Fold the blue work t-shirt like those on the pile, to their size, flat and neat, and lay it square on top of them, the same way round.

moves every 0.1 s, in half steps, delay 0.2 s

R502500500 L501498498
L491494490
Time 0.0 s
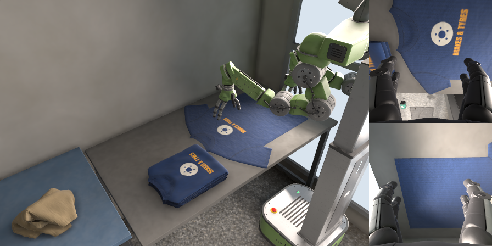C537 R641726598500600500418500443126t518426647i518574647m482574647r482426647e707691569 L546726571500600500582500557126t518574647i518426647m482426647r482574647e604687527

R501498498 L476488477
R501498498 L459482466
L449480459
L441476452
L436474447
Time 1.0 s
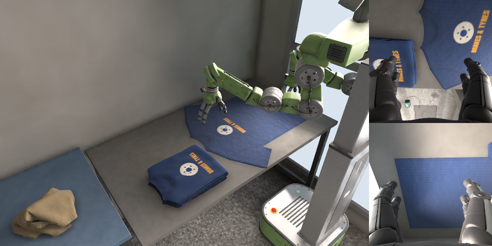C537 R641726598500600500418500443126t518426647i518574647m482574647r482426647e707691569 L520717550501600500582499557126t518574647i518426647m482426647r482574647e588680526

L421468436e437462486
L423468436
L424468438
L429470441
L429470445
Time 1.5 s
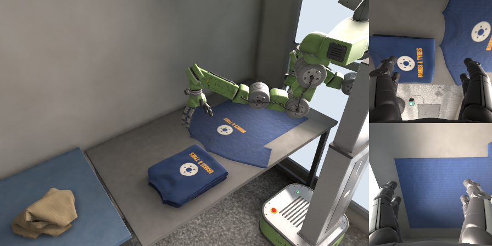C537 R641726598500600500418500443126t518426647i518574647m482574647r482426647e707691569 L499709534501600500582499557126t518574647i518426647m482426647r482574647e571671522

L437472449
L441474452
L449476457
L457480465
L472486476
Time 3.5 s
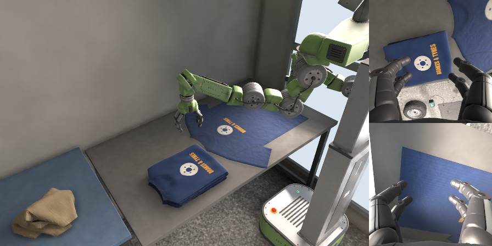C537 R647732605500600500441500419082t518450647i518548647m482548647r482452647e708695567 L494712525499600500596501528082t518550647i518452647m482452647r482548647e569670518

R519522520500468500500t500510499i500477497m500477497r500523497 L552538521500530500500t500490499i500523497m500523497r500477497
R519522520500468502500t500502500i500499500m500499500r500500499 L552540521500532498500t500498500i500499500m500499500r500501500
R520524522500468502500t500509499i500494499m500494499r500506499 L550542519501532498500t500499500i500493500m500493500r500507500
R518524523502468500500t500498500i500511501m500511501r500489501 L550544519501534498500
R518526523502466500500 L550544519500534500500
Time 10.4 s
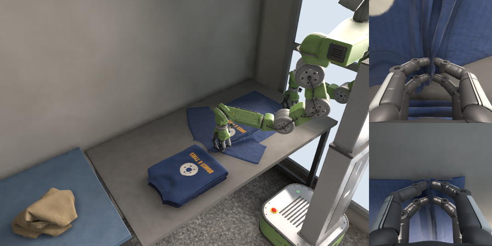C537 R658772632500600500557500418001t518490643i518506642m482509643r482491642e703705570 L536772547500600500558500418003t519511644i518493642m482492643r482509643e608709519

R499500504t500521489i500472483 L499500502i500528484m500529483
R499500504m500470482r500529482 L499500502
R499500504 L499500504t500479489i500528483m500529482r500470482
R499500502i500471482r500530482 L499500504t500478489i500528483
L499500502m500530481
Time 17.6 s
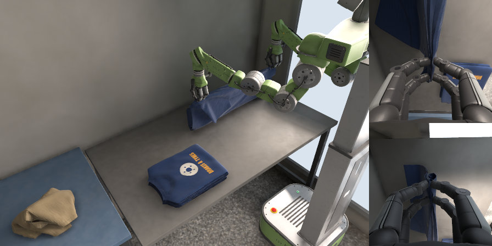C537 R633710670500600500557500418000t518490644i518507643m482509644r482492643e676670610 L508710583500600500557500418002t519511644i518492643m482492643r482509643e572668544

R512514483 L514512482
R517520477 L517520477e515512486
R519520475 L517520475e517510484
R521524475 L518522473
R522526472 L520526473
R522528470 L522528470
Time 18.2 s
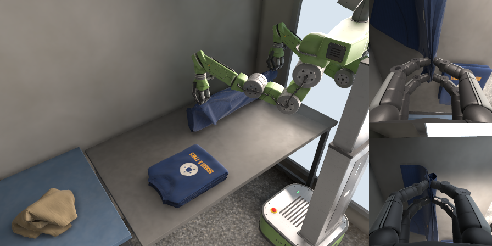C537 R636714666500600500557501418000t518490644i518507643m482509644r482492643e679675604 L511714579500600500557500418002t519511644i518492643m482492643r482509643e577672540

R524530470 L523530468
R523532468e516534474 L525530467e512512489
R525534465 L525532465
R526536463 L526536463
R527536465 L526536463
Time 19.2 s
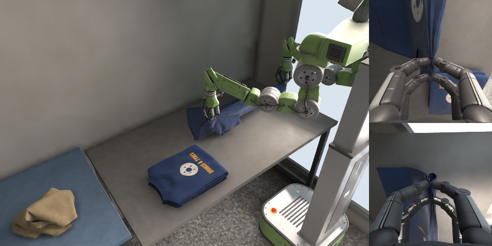C537 R648732649500600500557501418000t518490644i518507643m482509644r482492643e692690587 L523732562500600500557500418002t519511644i518492643m482492643r482509643e592685528

R528540461 L528540461
R528542461 L528540461
R528542463 L528540461
R528540463 L527542459
R528540461 L528540461
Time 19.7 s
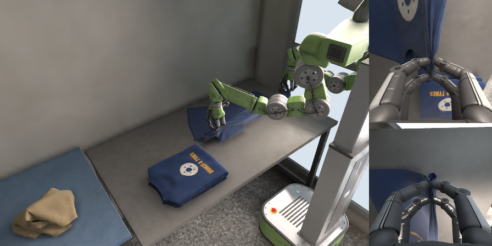C537 R654743639500600500557501418000t518490644i518507643m482509644r482492643e699697576 L530743552500600500557500418002t519511644i518492643m482492643r482509643e601692522

R528542461 L526540461
R526542463 L526540463
R527540465 L526540463
R526538463 L526538463
R526536463 L524536463
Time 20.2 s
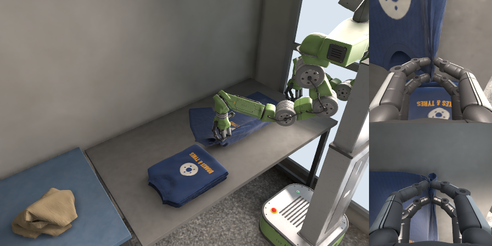C537 R661754630500600500557500418000t518490644i518507643m482509644r482492643e706701566 L537754543500600500557500418002t519511644i518492643m482492643r482509643e610698518

R525532465 L525532465
R523530468 L523528466
R525528465 L523526466
R523524466 L523524468
R523522468 L523522468
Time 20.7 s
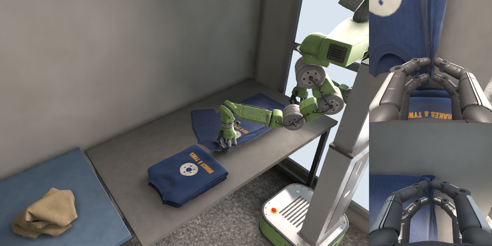C537 R667763621500600500557500418000t518490644i518507643m482509644r482492643e712703557 L543763534500600500557500418002t519511644i518492643m482492643r482509643e618701515

R500500500 L500500500
hold
R502500500
hold
hold
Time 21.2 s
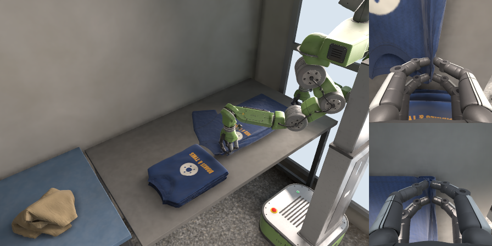C537 R669764619500600500557500418000t518490644i518507643m482509644r482492643e713703556 L544764532500600500558500418002t519511644i518492643m482492643r482509643e619701515

hold
hold
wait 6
L502498500
R503500503 L503498503 B499501500
R504500509 L504498509 B497504500
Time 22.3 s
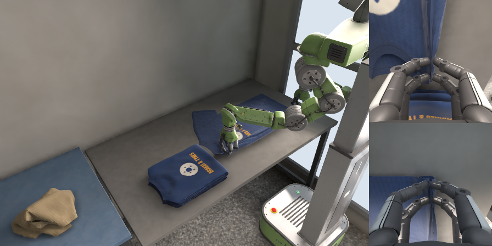C537 R669764619500600500557500418000t518490644i518507643m482509644r482492643e713703556 L544764532500600500558500418002t519511644i518492643m482492643r482509643e619701515

R508498517 L506500515 B495507500
R500498498 L500500498 B500500500
R497498488 L497500488
hold
hold
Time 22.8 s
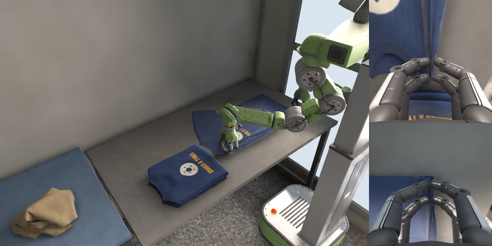C537 R668764618500600501557501418000t518490644i518507643m482509644r482492643e713703555 L543764532500600500557500418002t519511644i518492643m482492643r482509643e619701514

hold
R499498496
hold
hold
hold
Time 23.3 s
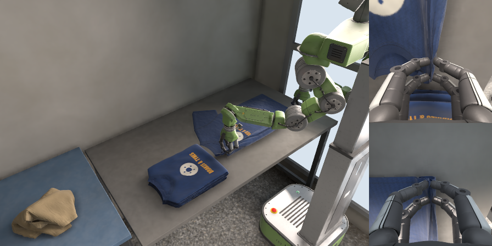C537 R669764619500600500557500418000t518490644i518507643m482509644r482492643e713703555 L544764533500600500557500418002t519511644i518492643m482492643r482509643e619701514

hold
hold
hold
hold
hold
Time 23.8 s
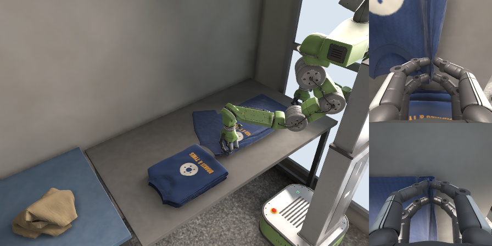C537 R669764619500600500557500418000t518490644i518507643m482509644r482492643e713703555 L544764533500600500557500418002t519511644i518492643m482492643r482509643e619701514

hold
hold
R500500502 L500498502
R499500504 L499498504 B498500500
R496500507 L496500507 B495500500
R493498512 L492500510 B492500500
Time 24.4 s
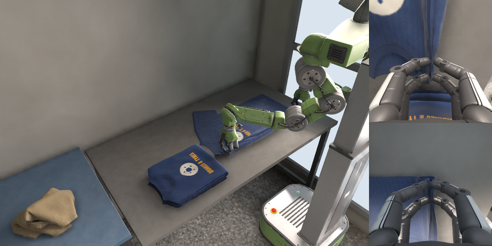C537 R669765619500600500557500418000t518490644i518507643m482509644r482492643e712703556 L544764533500600500558500418002t519511644i518492643m482492643r482509643e618701514

R491498514 L491498512 B490500500
R490498517 L488496517 B488500500
R486498520 L487498522 B486500500
R485498524 L485498524 B485500500
R485500524 L485500524 B485500500
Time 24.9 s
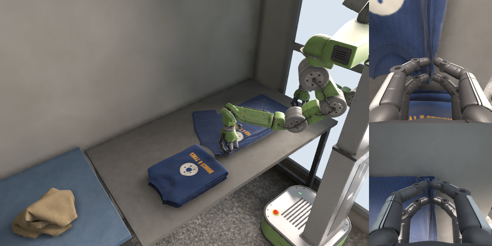C537 R669764619500600500557500418000t518490644i518507643m482509644r482492643e712704556 L544764533500600500558500418002t519511644i518492643m482492643r482509643e617701511

R484500526 L483498525 B484500500
R484500526 L482498527 B484500500
R484498526 L484498526 B484500500
R485498524 L485498524 B485500500
R487498522 L485498522 B486500500
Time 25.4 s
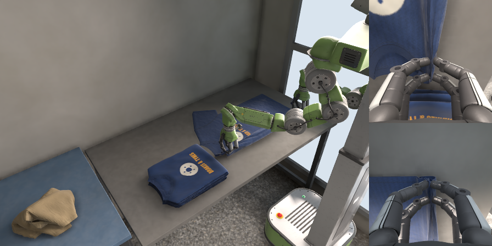C537 R669765619500600500557500418000t518490644i518507643m482509644r482492643e712705556 L544764533500600500557500418002t519511644i518492643m482492643r482509643e616700507

R488498519 L486498520 B487500500
R490500517 L488498517 B489500500
R491500514 L491500514 B491500500
R494500510 L494498510 B493500500
R497498507 L497500505
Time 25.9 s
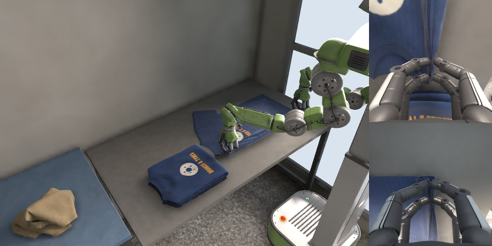C537 R669764619500600500557500418000t518490644i518507643m482509644r482492643e712706556 L544764533500600500558500418002t519511644i518492643m482492643r482509643e615700504

L500498502 B498500500
R502500501 L502498501 B500501500
R507500503 L507500503 B500503500
R511500504 L511500504 B500505500
R514498507 L514500505 B500508500
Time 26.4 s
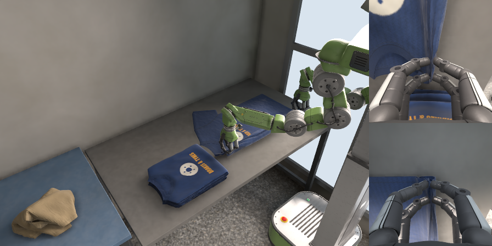C537 R669764619500600500557500418000t518490644i518507643m482509644r482492643e712706555 L544764533500600500558500418002t519511644i518492643m482492643r482509643e615700503

R518498508 L516498507 B500510500
R519498510 L519498510 B500512500
R521500511 L520498514 B500513500
R524498515 L524498515 B500514500
R526498516 L526500514 B500515500
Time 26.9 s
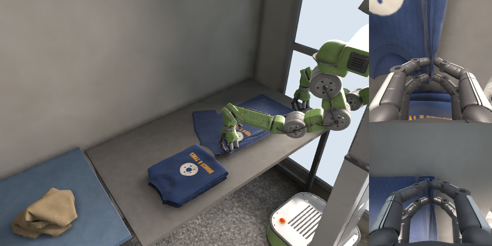C537 R669764619500600500557500418000t518490644i518507643m482509644r482492643e708706552 L544764533500600500557500418002t519511644i518492643m482492643r482509643e614700500

R529498518 L528500516 B500516500
R529500518 L528498516 B500516500
R529498518 L527498518 B500516500
R529498518 L528500516 B500517500
R529498518 L528500516 B500517500
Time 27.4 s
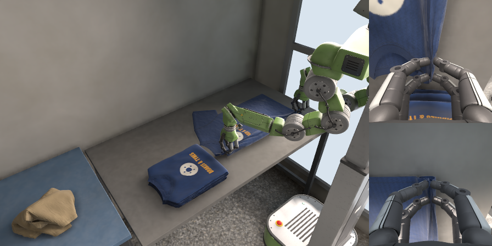C537 R669764619499600500557500418000t518490644i518507643m482509644r482492643e701705549 L544764533500600500558500418002t519511644i518492643m482492643r482509643e611700494

R526500516 L526498514 B500515500
R524498515 L522498515 B500514500
R522498513 L522498513 B500513500
R521500511 L521498511 B500511500
R517500510 L516500508 B500509500
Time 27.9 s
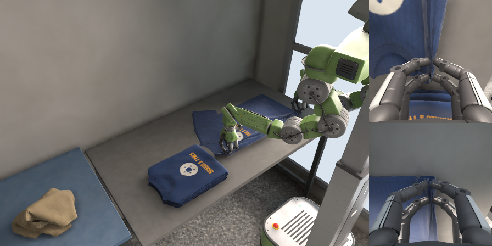C537 R669764619499600500557500418000t518490644i518507643m482509644r482492643e695705546 L544764533500600500557500418002t519511644i518492643m482492643r482509643e608699489

R514500507 L514500507 B500507500
R512498505 L510498506 B500506500
hold
hold
R502500500 L502498500
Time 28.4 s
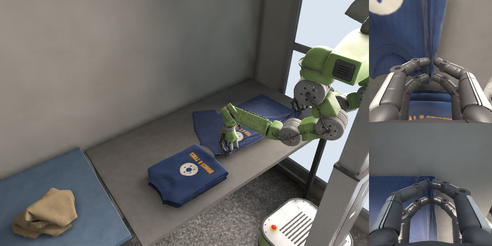C537 R668764619500600500557500418000t518490644i518507643m482509644r482492643e692705545 L544764533500600500557500418002t519511644i518492643m482492643r482509643e606699487

hold
hold
hold
hold
hold
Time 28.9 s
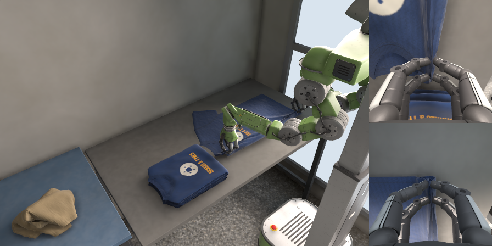C537 R669765619500600500557500418000t518490644i518507643m482509644r482492643e692705545 L544764533500600500557500418002t519511644i518492643m482492643r482509643e606699487

hold
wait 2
Re500498500 Le500514500
hold
R503502495 L503502495
R504504493 L504504491
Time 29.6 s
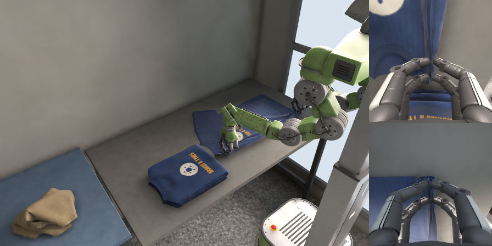C537 R669765619500600500557500418000t518490644i518507643m482509644r482492643e692705545 L544764533500600500558500418002t519511644i518492643m482492643r482509643e606701487

R507508488 L507510486
R509510486 L509512486
R509510486 L510514483
R510512483 L512514481
R510512483 L510512481
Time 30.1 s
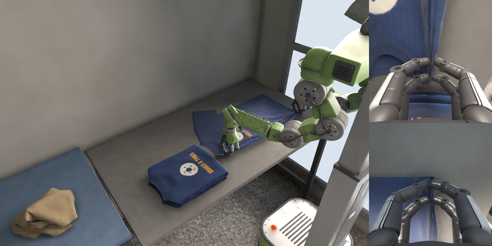C537 R670766617500600500557500418000t518490644i518507643m482509644r482492643e693705543 L545766531500600500558500418002t519511644i518492643m482492643r482509643e608702485

R511510485 L510512483
R509508488 L511510485
R509508488 L509508486
L506504490
L503502495
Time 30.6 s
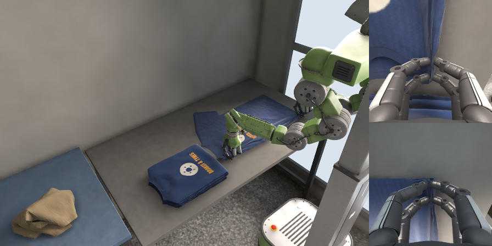C537 R672769613500600500557500418000t518490644i518507643m482509644r482492643e694706539 L548769527500600500557500418002t519511644i518492643m482492643r482509643e612703483

hold
R501500498
hold
hold
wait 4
R503498497500500498500 L503498495498500499500
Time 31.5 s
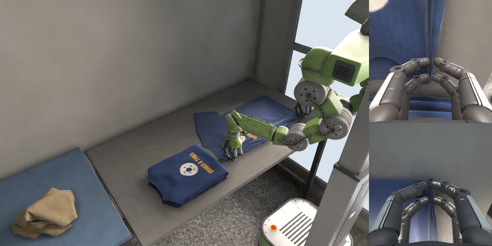C537 R673770613500600500557500418000t518490644i518507643m482509644r482492643e694706538 L548770526500600500557500418002t519511644i518492643m482492643r482509643e612703482

R504498493497500497500t500516492i500478488m500476487r500523488 L504496493t500483491i500522488m500523487r500476487
R506498490t500503498i500495498m500493497r500506498 L506498490498500499500t500496498i500505498m500506497r500493497
R508498490498500499500t500494502i500509503m500506502r500493503 L506498490498500499500t500506502i500492503m500492503r500507503
R508498492496500499500t500488502i500515504m500512503r500486503 L506498490497500497500t500511502i500486504m500486503r500513503
R506498492495500497500t500491503m500510503r500489503 L506498490497500497500t499508502m500488503r500511503
R504500493t500492501i500511501m500510501r500489501 L506500490497500497500t499508500i500489501m500489501r500510501
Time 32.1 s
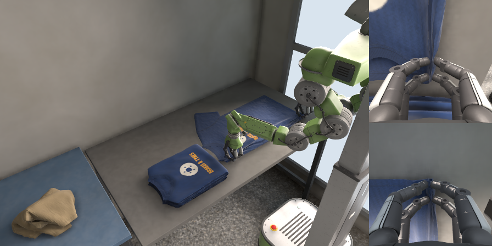C537 R674769611501600498557498418008t518487645i518511644m482512645r482488645e694706538 L549769524501600498557497418010t519514646i518488645m482488645r482512645e612702482

R506500490497500497500t500498500i500503500m500503500r500497500 L506500490496500499500t500502500i500497500m500497500r500503500
R506500490t500495500i500505500m500505500r500495500 L506500492496500499500t500504500i500496500m500495500r500505500
R504500493496500499500t500498500i500502500m500502500r500498500 L506500492m500497500r500503500
R505500495496500499500t500495500i500505500m500505500r500495500 L504500493497500497500t500504500i500495500m500495500r500505500
R503498495497500497500 L503500495t500503500m500497500r500503500
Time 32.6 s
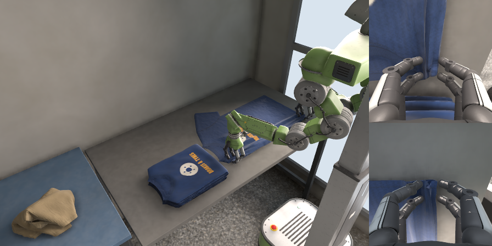C537 R675769609504600495557494418032t518476647i518524647m482523647r482476647e694705538 L551769522503600495557494418032t518524647i518476647m482476647r482524647e612702482

L501498498498500499500
hold
hold
hold
R500480500500500502500 L500480502
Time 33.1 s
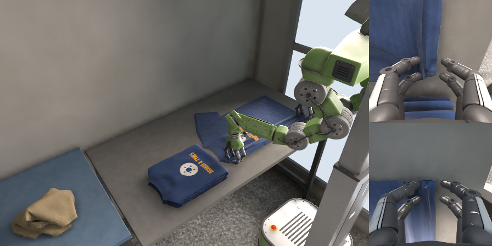C537 R676769608505600493557491418039t518472647i518528647m482527647r482472647e694705539 L551769521505600493557491418040t518528647i518472647m482472647r482528647e612702483

R498462500 L501462504502500501500
R501498498500500500500 L501498498500500500500
R503516495
L501514496
hold
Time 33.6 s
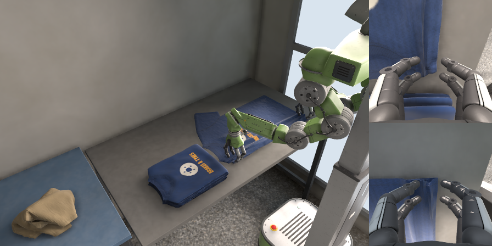C537 R676767608505600493557492418040t518472647i518528647m482527647r482472647e694704539 L551766522505600493557492418040t518528647i518472647m482472647r482528647e612701483

hold
hold
R500500500 L502498500
R497500503 L499498504 B497500500
R494500508 L496500507 B495500500
R493498512 L492500510 B492500500
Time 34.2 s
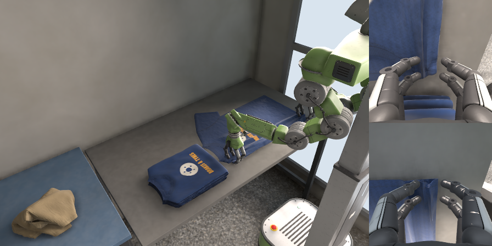C537 R675768608505600493557492418040t518472647i518528647m482527647r482472647e694705539 L551768522505600493557491418040t518528647i518472647m482472647r482528647e611701483

R491498514 L491498514 B490500500
R488498517 L488498519 B487500500
R486498520 L487498522 B486500500
R485498522 L483498523 B485500500
R483500525 L483498525 B485500500
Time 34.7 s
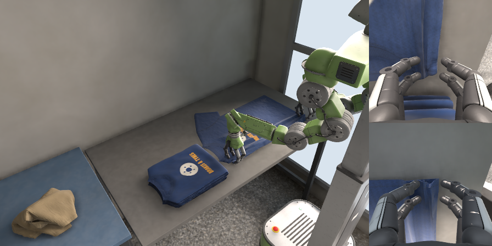C537 R675768608505600493557491418040t518472647i518528647m482527647r482472647e696705539 L551768522505600493557491418040t518528647i518472647m482472647r482528647e610701481

R484500526 L483498525 B484500500
R483500525 L483498525 B484500500
R483498525 L483500525 B485500500
R487496522 L485498522 B486500500
R488498519 L486498520 B487500500
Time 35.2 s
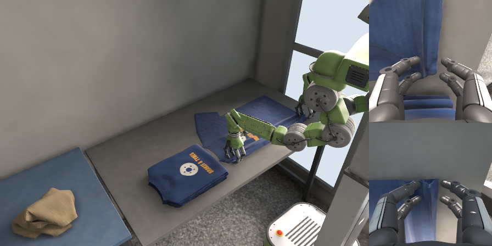C537 R675768608505600493557491418040t518472647i518528647m482527647r482472647e698705540 L551768522505600492557491418040t518528647i518472647m482472647r482528647e609701479

R490500517 L490500517 B489500500
R491500512 L493500512 B492500500
R492498510 L494498510 B494500500
L497500505 B496500500
hold
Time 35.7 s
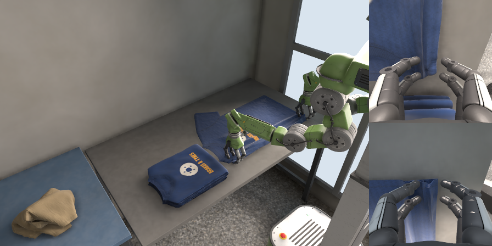C537 R676768608505600493557491418040t518472647i518528647m482527647r482472647e699705540 L551768522505600493557491418040t518528647i518472647m482472647r482528647e608700478

L500498500
hold
hold
hold
R499480502502500501500 L499480502502500501500
